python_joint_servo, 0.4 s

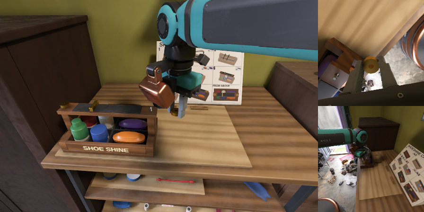R joints -49 2 96 0 82 -110, 469 469 973, 0 0 -100, -36 -93 0, 28. Camera 98 366 1245, 77 32 -55, 38 -92 -1
arm.servo_j([-0.857, 0.042, 1.671, -0.004, 1.428, -1.920])
arm.gripper.move(0.028)

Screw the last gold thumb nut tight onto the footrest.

arm.servo_j([-0.912, 0.134, 1.526, -0.005, 1.479, -2.684])
arm.gripper.move(0.000)
